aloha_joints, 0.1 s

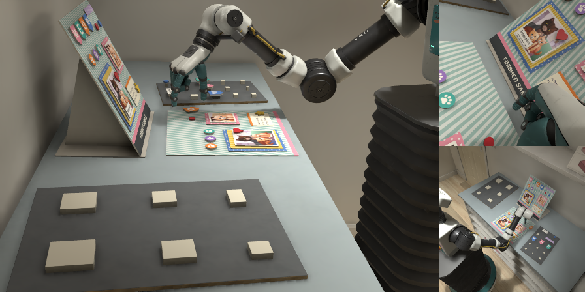R joints 41 19 93 33 -94 -18, 597 -298 64, 0 0 -100, 91 42 0, 55, tips 15 -2 125, 15 93 125, 6 44 74, -10 40 66, -22 39 59. Torso joints 273. Base. Camera 876 1026 506, -25 -89 -39, -97 25 4
[0.721, 0.330, 1.629, 0.582, -1.644, -0.314, 0.58, 0.015, -0.002, 0.125, 0.015, 0.093, 0.125, 0.006, 0.044, 0.074, -0.010, 0.040, 0.066, -0.022, 0.039, 0.059, 0.273, 0.000, 0.000, 0.000]

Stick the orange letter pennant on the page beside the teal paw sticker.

[0.696, 0.315, 1.661, 0.495, -1.628, -0.214, 0.42, 0.015, 0.007, 0.119, 0.016, 0.079, 0.109, 0.006, 0.044, 0.074, -0.010, 0.040, 0.066, -0.021, 0.039, 0.059, 0.273, 0.000, 0.000, 0.000]
